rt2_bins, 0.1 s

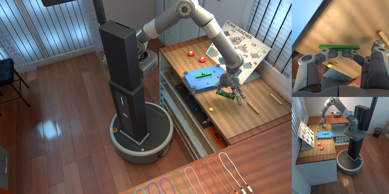R 226 -584 878, 1 -6 -100, 12 -99 6, 9, tips 0 -19 157, 30 105 172, 0 13 159, -30 99 175. Base. Camera -793 -794 1955, 49 44 -76, 62 -78 -5

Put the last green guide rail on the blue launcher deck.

0 136 148 132 128 128 147 255 128 128 128 128 128 128 128 128 128 128 128 128 128 128 128
